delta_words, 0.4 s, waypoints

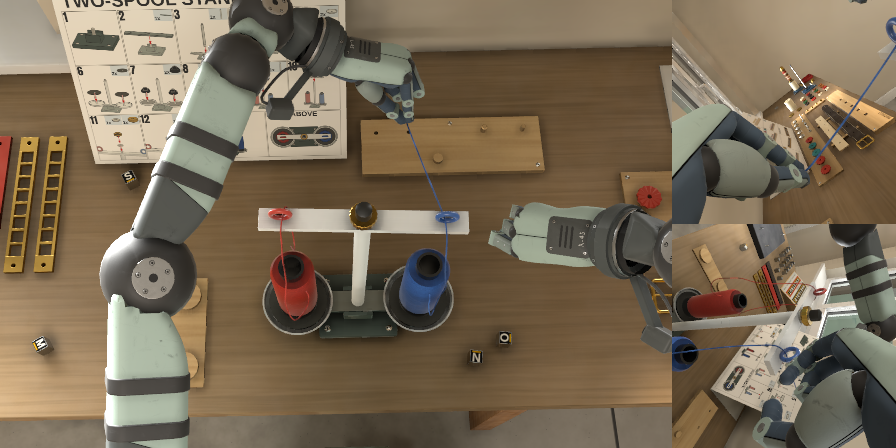R 192 752 262, 2 90 43, -100 -1 8, 8, tips 14 25 91, 14 55 92, 5 36 62, -8 34 56. L 72 801 431, 38 89 -25, -92 38 -5, 0, tips 12 -35 105, 14 -43 105, 6 -37 59, -8 -34 53. Base. Camera 1935, -1 94 35, 100 1 0

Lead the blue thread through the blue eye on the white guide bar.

R right 0 tipaway 0 open 1t500499500i500500500m500500499r500500500 L left 23 down 48 away 38 tipaway 10 ccw 3 tipleft 3t500495498i501504499m500500500r500500500 B500500500
